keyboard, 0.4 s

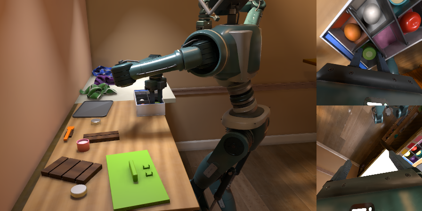R 259 172 1629, 0 100 0, -57 0 -82, 110. L -19 429 1319, 0 100 0, 69 0 72, 40. Base. Camera 1332, -1 32 95, 100 2 0

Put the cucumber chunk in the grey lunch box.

L> f4 x2
